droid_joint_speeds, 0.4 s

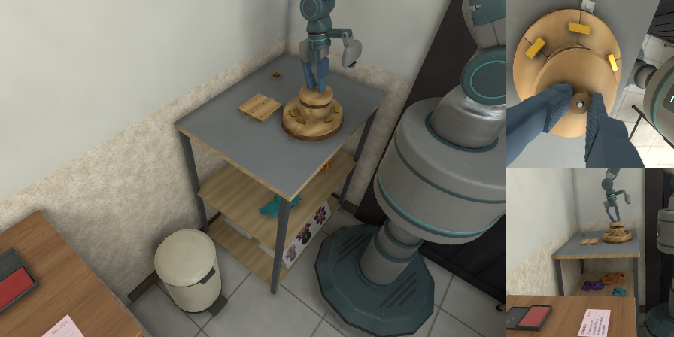R joints -14 31 118 2 44 -91, 430 103 140, -23 -4 -97, -95 -22 24, 23. Torso joints 251. Base. Camera -133 792 705, 54 -39 -75, -59 -81 0

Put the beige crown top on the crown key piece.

[0.00, 0.06, 0.00, 0.00, -0.05, 0.00, 0.85, 0.000, 0.000, 0.000, 0.000]
